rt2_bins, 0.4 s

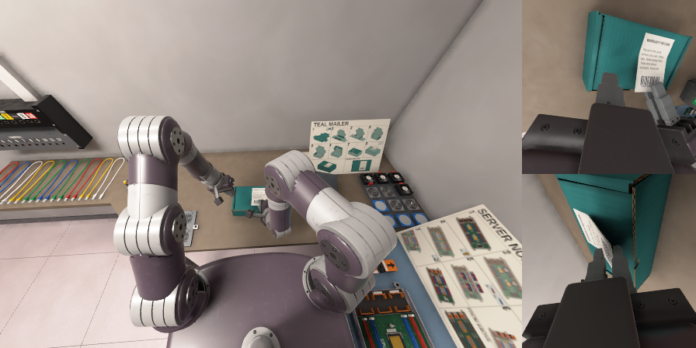R 398 -39 943, 74 22 -64, -66 6 -75, 13. L 441 87 985, 13 -35 -93, -7 -94 34, 0. Base. Head -5 52. Camera 18 -5 1655, 61 -5 -79, -9 -100 0

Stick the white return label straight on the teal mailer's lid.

0 109 112 137 151 147 149 219 132 119 127 128 130 128 255 128 128 128 128 128
